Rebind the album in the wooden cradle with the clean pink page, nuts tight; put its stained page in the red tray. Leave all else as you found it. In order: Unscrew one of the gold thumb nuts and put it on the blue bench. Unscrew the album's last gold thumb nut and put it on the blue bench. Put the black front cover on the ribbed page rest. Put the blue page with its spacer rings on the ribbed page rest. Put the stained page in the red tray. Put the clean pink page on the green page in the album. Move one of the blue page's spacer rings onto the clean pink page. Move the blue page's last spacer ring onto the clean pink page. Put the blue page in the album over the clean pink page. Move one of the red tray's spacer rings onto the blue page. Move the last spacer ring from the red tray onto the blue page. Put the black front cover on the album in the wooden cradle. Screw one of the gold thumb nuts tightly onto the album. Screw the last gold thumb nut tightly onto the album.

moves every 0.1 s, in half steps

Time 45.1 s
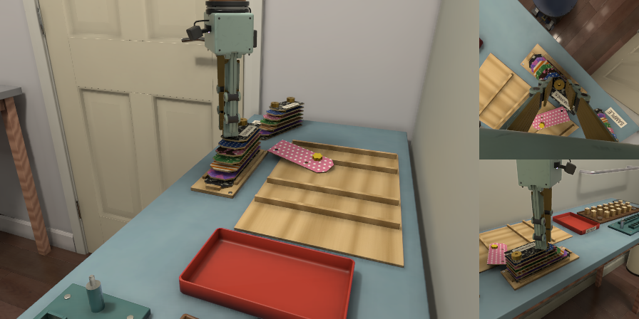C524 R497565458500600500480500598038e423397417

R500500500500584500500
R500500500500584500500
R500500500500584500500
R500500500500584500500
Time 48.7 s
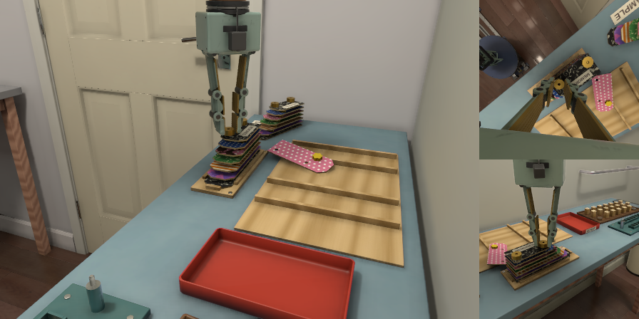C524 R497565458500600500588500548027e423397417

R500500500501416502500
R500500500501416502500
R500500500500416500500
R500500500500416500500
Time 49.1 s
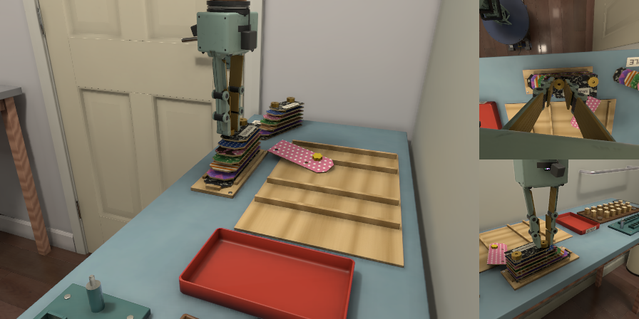C524 R497565458500600500545500589027e423397417

R500500500500416500500
R500500500500416500500
R500500500500416500500
R500500500500414500500
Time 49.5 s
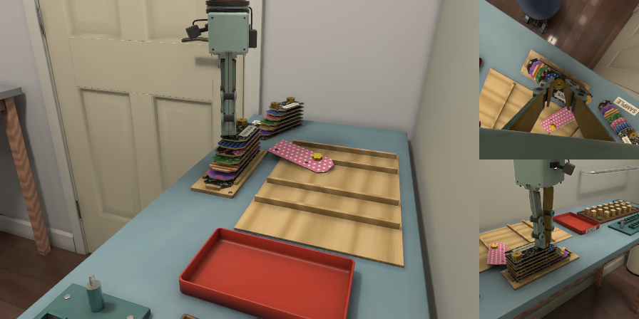C524 R497565458500600500486500599027e423397417

R500500500500416500500
R500500500500416500500
R500500500500416500500
R500500500500416500500
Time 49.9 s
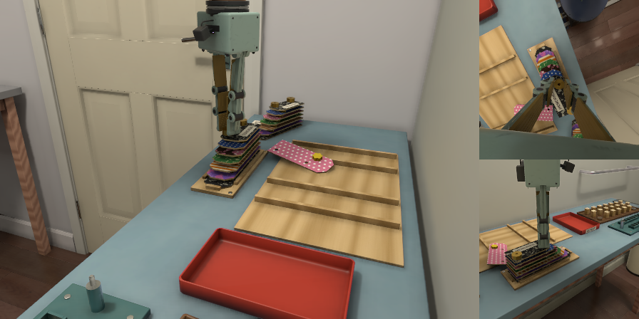C524 R497565458500600500438500578027e423397417

R500500500500416500500
R500500500500416500500
R500500500500416500500
R500500500500416500500
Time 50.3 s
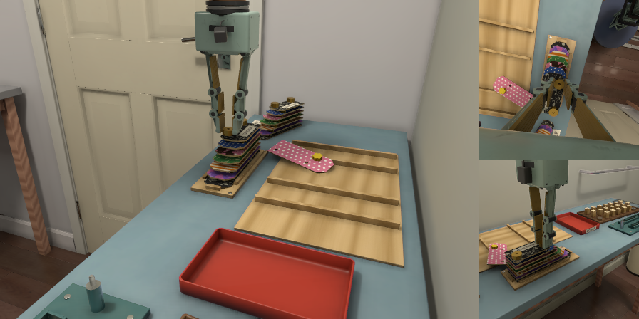C524 R497565458500600500402500522027e423397417

R500500500500414500500
R500500500500416500500
R500500500500416500500
R500500500500416500500
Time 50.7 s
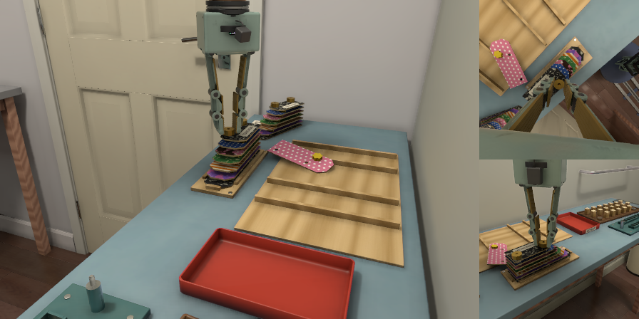C524 R497565458500600500408500462027e423397417

R500500500500416500500
R500500500500416500500
R500500500500416500500
R500500500500416500500
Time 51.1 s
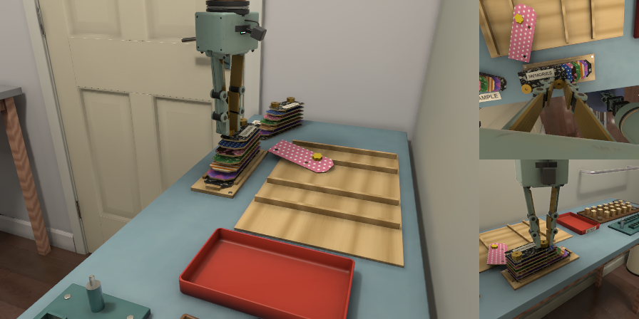C524 R497565458500600500440500420027e423397417

R500500500500416500500
R500500500500416500500
R500500500500416500500
R500500500500420500500
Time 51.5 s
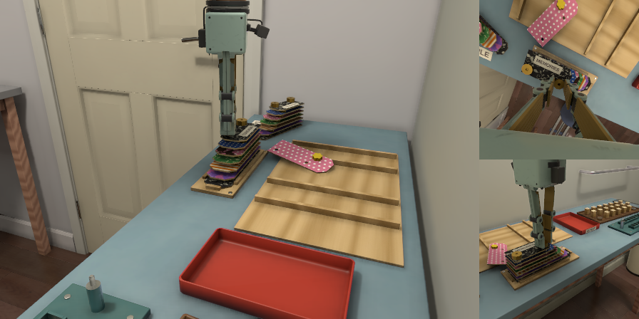C524 R497565458500600500504500400027e423397417

R500500500500446500500
R500500500500478500500
hold
hold
R500500500500500500510
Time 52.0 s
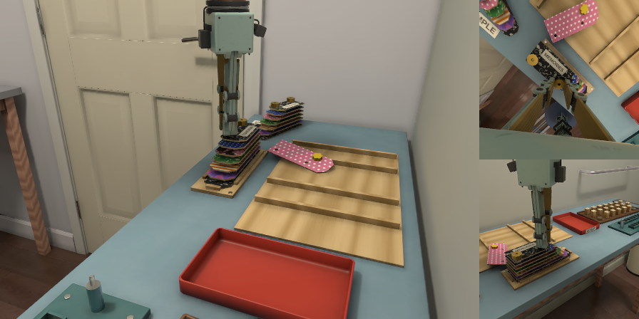C524 R497565458500600500527500404027e423397417

hold
hold
hold
R500500500500516500500
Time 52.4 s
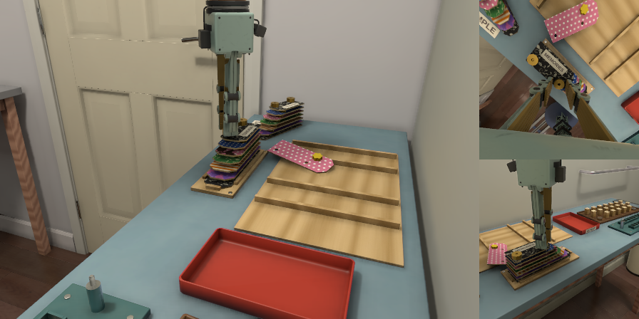C524 R497565458500600500528500404037e423397417

R500500500500548500500
R500500500500574500500
R500500500500582500500
R500500500500584500500
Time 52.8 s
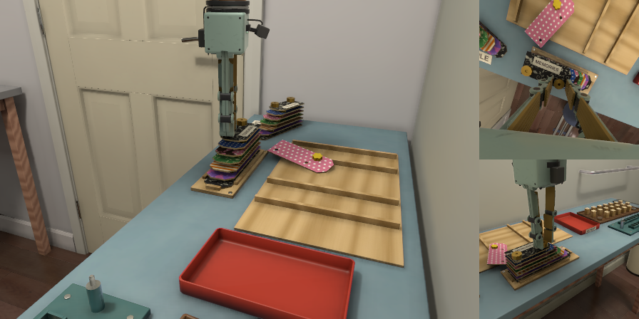C524 R497565458500600500484500401037e423397417

R500500500500584500500
R500500500500584500500
R500500500500584500500
R500500500500584500500
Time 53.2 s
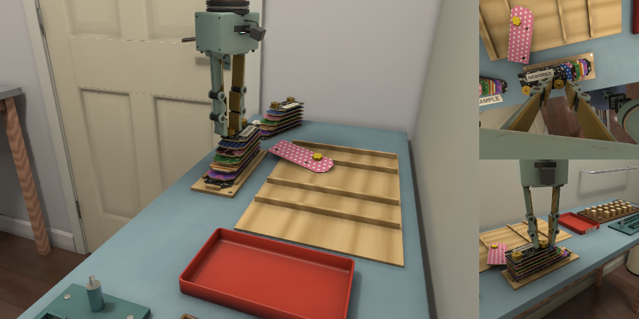C524 R497565458500600500430500428037e423397417

R500500500500584500500
R500500500500584500500
R500500500500584500500
R500500500500584500500
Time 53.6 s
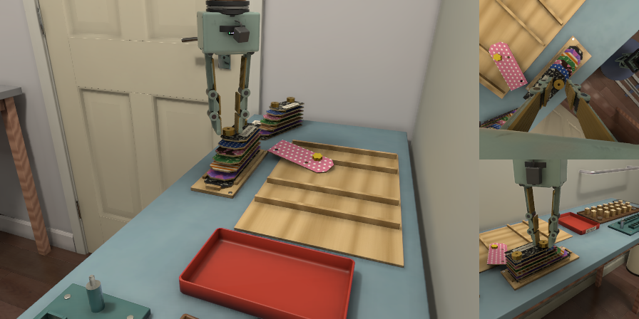C524 R497565458500600500402500481037e423397417

R500500500500584500500
R500500500500584500500
R500500500500584500500
R500500500500572500500
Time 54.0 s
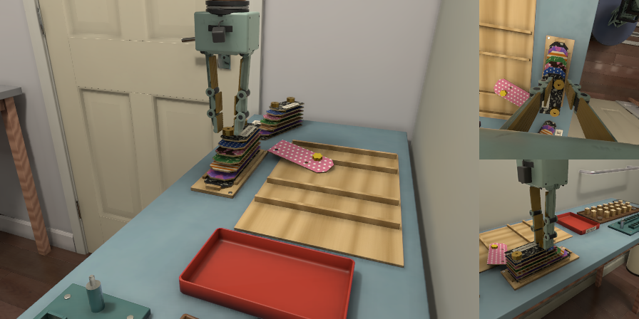C524 R497565458500600500408500540037e423397417

R500500500500542500500
hold
hold
R500500500500498500480
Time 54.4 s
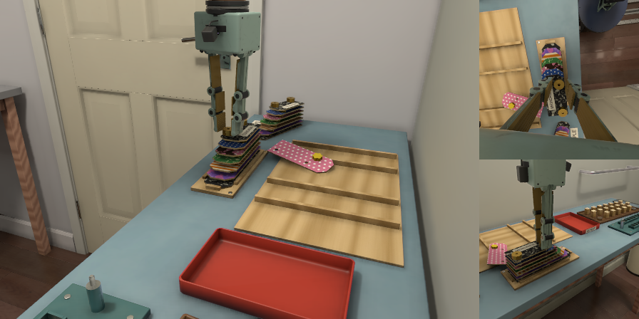C524 R497565458500600500417500556037e423397417

hold
hold
hold
hold
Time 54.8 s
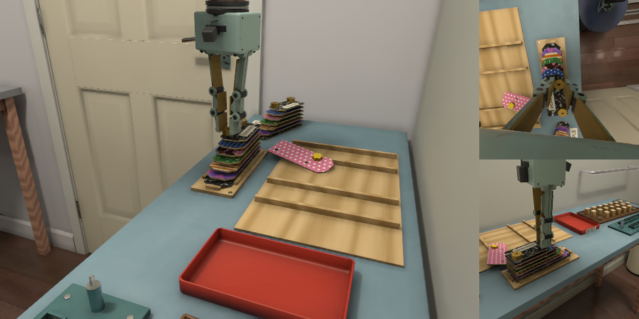C524 R497565458500600500417500556026e423397417

hold
R500500500500488500500
R500500500500456500500
R500500500500428500500
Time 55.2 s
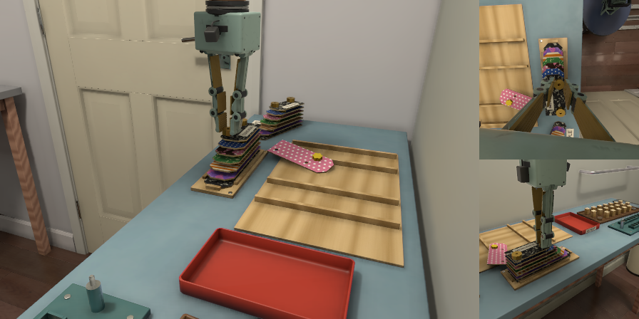C524 R497565458500600500411500545026e423397417

R500500500500418500500
R500500500500416500500
R500500500500416500500
R500500500500416500500
